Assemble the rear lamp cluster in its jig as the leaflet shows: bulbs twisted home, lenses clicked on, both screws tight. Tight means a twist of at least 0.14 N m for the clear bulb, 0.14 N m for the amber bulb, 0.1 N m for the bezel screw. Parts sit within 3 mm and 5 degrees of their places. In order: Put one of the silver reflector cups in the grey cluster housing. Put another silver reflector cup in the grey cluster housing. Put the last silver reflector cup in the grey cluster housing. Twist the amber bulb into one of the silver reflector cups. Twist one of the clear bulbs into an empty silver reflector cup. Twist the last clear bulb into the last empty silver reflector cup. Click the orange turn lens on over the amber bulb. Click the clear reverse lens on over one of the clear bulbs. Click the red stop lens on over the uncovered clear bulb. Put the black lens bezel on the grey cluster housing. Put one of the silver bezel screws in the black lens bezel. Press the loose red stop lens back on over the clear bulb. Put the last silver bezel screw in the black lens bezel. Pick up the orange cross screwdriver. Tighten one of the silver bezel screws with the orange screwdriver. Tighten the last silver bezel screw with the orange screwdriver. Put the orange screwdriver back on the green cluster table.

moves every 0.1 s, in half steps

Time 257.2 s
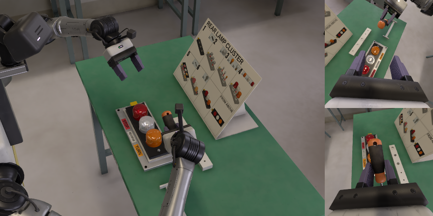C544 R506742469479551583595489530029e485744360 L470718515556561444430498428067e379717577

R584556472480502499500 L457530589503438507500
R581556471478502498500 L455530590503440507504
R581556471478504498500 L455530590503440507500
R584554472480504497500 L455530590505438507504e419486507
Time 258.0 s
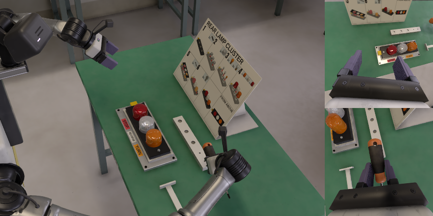C544 R541766457482574565595497530029e489740371 L451730552573568506509499400079e345714581

R580556474480504497500 L478514543501474504500
R574556476482502498500 L487510527501484502500
R557556482486502497500 L494504511501492502500
R538556488489502498500
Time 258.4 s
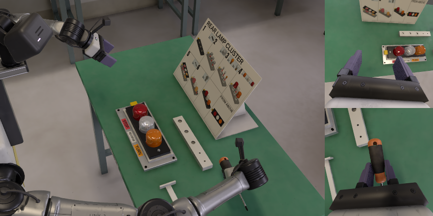C544 R555778452483581557596500529029e490736386 L448732557571569514519500402079e341714581

R519548493
R506538500 L500500500
R503526501
R501514502
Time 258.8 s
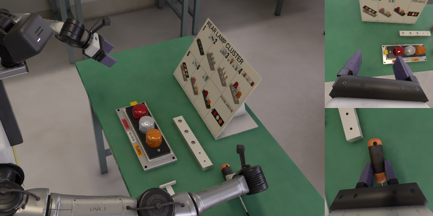C544 R556785452484582555596500528029e489736395 L448732556571570514519500402079e341714581

R500506500
hold
hold
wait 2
R500502500
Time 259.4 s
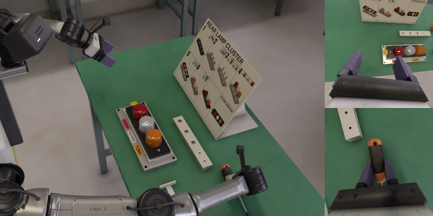C544 R556785452484582555596500528029e489736395 L448732556571570514519500402079e341714581

R500506500
R500508500
R500508500
hold
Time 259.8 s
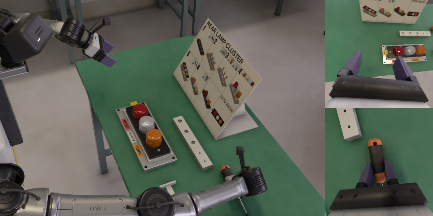C544 R556787452484582555596500528029e489736396 L448732556571570514519500402079e341714581

hold
hold
R500500500500500500521
hold
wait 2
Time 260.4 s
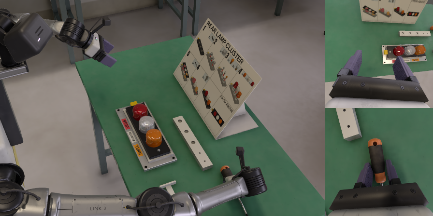C544 R556787452484582555596500528040e489736396 L448732556571570514519500402079e341714581

hold
hold
hold
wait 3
R500476500
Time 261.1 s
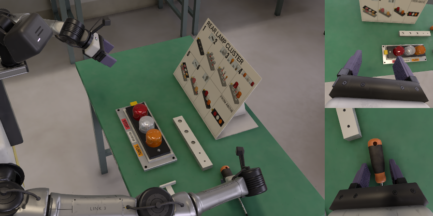C544 R556787452484582555596500528050e489736396 L448732556571570514519500402079e341714581

R499454498500502500500
R494442490502508499500
R484444480502514499500
R475446475502518499500
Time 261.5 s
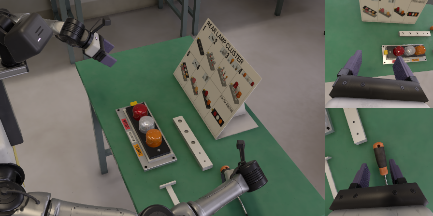C544 R554775449488582557598499521050e490736382 L448732556571570513519500402079e341714581

R469444469504524500500
R461442459508532499500
R452442448508540499500
R443440441508548499500
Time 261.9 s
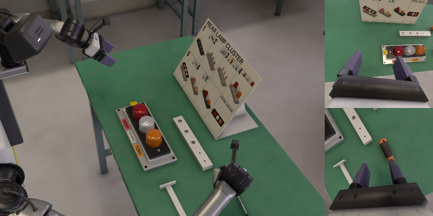C544 R545763440505579561600497496050e487737358 L448732556571570513519500402079e341714581

R440438438508552499500
R439436436509552496500
R441438435509552496500
R440438433510552498500
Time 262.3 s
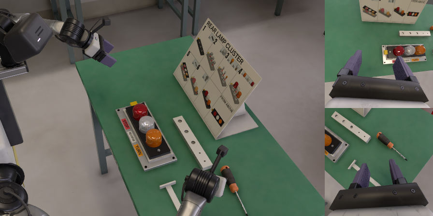C544 R532750427530575559591496459050e478732333 L448732556571570513519500402079e341714581

R440436433510552498500
R440436433510552498500
R443440436508548499500
R453450445506540498500
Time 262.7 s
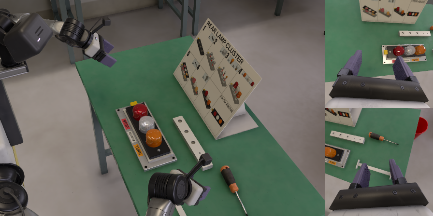C544 R520737413551570550571499429050e468724317 L448732556571570513519500402079e341714581

R465462460504530499500
R479474474502520499500
R488486485502512499500
R495494493
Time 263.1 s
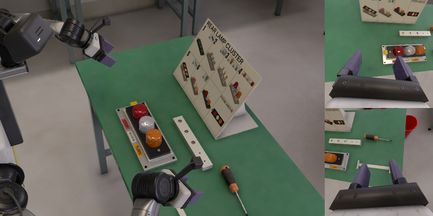C544 R515732408558569544561500420050e464721313 L448732556571570514519500402079e341714581

R499498498
hold
hold
hold
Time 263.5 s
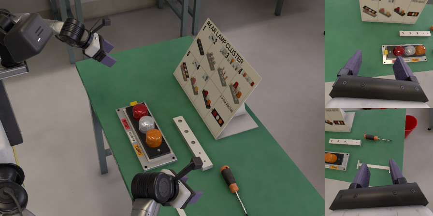C544 R515732408558569544561500420050e464721313 L448732556571570514519500402079e341714581

hold
hold
hold
hold
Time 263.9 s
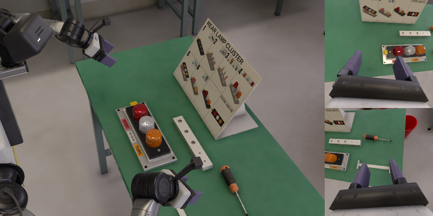C544 R515732408558569544561500420050e464721313 L448732556571570514519500402079e341714581

done
